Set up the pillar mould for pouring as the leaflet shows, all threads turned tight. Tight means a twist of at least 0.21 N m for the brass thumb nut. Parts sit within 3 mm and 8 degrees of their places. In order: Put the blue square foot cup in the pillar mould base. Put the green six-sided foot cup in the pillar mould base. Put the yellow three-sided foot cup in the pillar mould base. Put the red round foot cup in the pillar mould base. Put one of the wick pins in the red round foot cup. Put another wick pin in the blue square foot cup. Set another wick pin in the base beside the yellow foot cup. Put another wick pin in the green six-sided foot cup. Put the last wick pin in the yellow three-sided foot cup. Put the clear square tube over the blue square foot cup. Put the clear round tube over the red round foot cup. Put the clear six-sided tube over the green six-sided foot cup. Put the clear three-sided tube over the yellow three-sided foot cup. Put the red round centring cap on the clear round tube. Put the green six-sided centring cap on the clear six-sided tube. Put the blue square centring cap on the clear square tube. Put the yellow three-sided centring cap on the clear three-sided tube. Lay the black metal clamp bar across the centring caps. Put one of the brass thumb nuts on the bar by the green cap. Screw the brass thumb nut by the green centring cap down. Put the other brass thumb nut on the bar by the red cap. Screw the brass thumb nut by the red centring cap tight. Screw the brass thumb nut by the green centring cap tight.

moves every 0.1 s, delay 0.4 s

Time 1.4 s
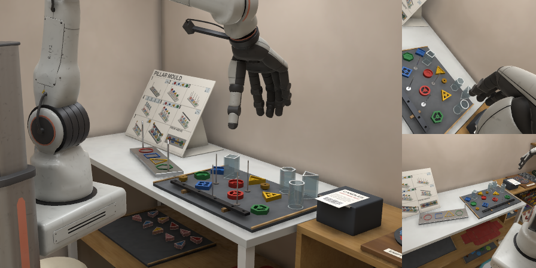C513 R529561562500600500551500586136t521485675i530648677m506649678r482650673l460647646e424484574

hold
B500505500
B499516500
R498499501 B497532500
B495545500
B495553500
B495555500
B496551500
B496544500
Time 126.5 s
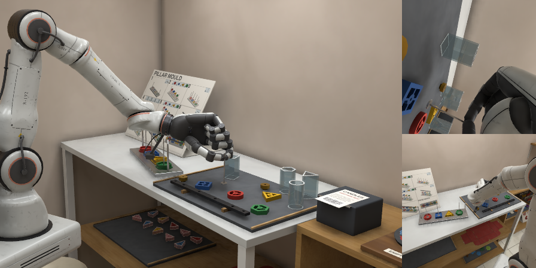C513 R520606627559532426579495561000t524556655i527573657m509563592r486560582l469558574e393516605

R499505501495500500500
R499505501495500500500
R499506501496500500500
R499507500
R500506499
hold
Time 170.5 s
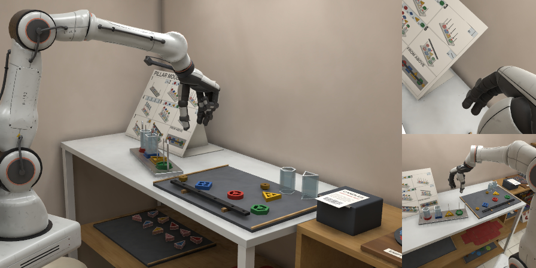C513 R498593687500600502561498580065t521524677i534610678m509609678r486557594l470555584e394516604

R539499462
R538500462499500499500
R538500463
R538499464
R539499463
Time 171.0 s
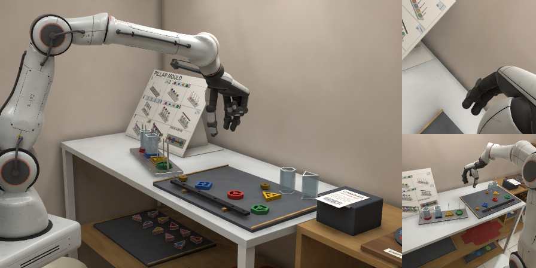C513 R520593667500600503559497580065t521524677i534610678m509609678r486557594l470555584e406519604

R538500464500499499500
R537502464
R535506465
R532509469
R527516474
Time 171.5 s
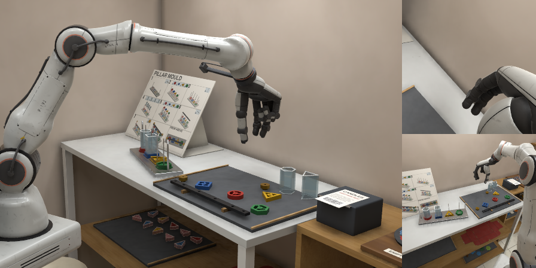C513 R541593647501600502559498581065t521524677i534610678m509609678r486557594l470555584e423527601

R521522479
R512523489
R504519495
R500511499
hold
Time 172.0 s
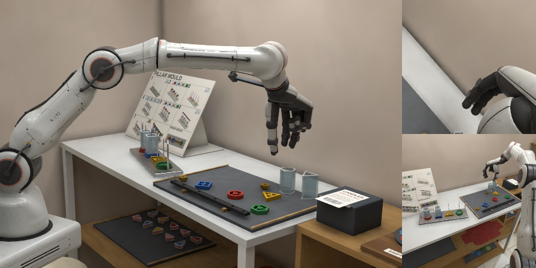C513 R560598629501600503558497581065t521524677i534610678m509609678r486557594l470555584e441540596

hold
hold
hold
R498499500
R498504500t500506499i499495500m500495500
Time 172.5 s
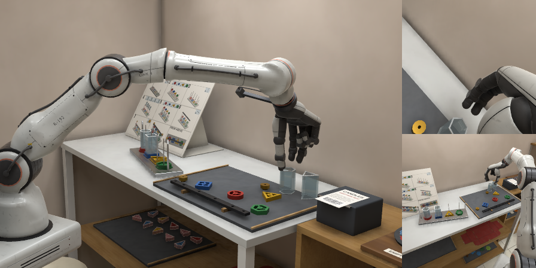C513 R564606625501600503558497581065t521524677i534610678m509609678r486557594l470555584e444543595

R499513500500499500500
R499518500m500495500
R499517500t500503500i500496500m500495500
R499510500t500503500i500496500m500495500
Ri500496500m500495500
Rt500503500i500496500m500495500
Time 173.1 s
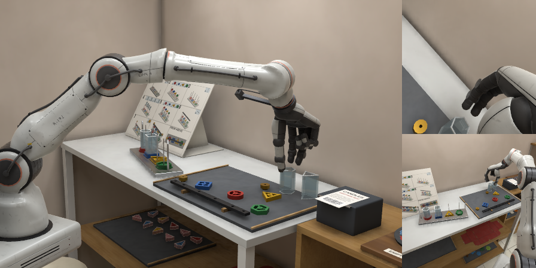C513 R563608625501600502558497581059t521526677i534607678m509607678r486557594l470555584e444543595

Rt500503500i500496500m500495500
R498499500t500503500i500496500m500495500
Rt500504500i500496500m500495500
Ri500496500m500495500
Rt500504500i500496500m500495500
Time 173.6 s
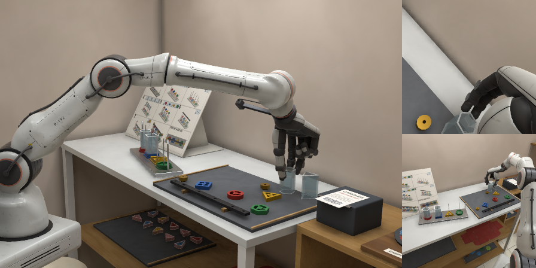C513 R564614626501600502558497582046t522532676i533600678m509598678r486557594l470555584e445544595

Rt500499500i500496500m500500499
Rt500502500i501500500m500499499
Rt500507499i500499500m500497499r500501498l500501498
Rt500510498i500498499m500495499r500500496l501501496
R498499501t500507498i499498499m500496499r500500496
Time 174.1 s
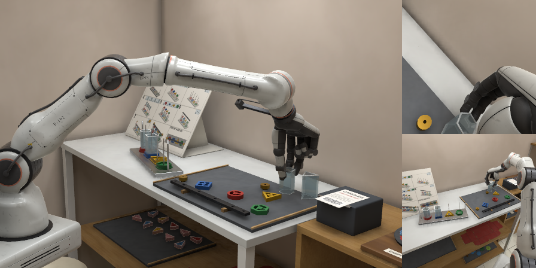C513 R563614626501600502558497582037t522535677i533594678m509592678r486557594l470555584e445544595

Rt500508499i499496499m500495499r500500496l501501496
Rr500500496l501501497
Rt500508499r500500496l501501497
R499497500m500495498r500501496l500501497
R499487500r500501496l500501497
